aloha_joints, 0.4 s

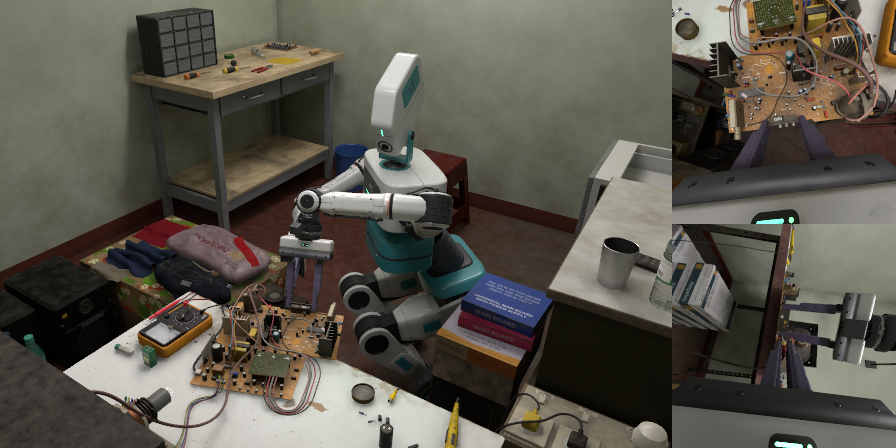R joints 67 -10 -76 75 -141 11 -66, 460 373 22, 24 97 0, 1 -1 100, 9. L joints -18 125 26 102 -81 88 94, 446 477 23, 16 39 -91, 92 -38 0, 54. Torso joints 19. Camera 597 1612 866, -18 -86 -47, -98 20 1
[-0.321, 2.184, 0.460, 1.783, -1.422, 1.539, 1.637, 0.42, 1.164, -0.178, -1.333, 1.312, -2.459, 0.189, -1.155, 0.07, 0.019]

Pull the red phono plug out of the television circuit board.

[-0.179, 1.975, 0.367, 1.693, -1.551, 1.502, 1.143, 0.34, 1.163, -0.179, -1.333, 1.311, -2.460, 0.188, -1.156, 0.00, 0.019]
